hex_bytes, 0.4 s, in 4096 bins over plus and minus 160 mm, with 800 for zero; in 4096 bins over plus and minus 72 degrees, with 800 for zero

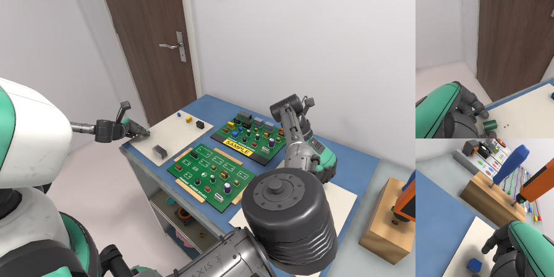R 254 491 382, 0 100 0, 72 0 -69, 21, tips 15 21 124, 15 71 125, 7 44 74, -10 40 66, -21 39 59. L -315 513 681, 53 76 37, 58 0 -81, 11, tips 15 -29 124, 15 -65 125, 6 -44 74, -10 -41 66, -22 -39 59. Base. Camera 551, -6 64 76, 100 10 0

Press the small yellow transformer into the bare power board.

800800800800800800C738008008008008008008008008008008008008008008007ED7FE81E8007F9801E4E7FF7F4803800800800800800800800800800800800800800800800
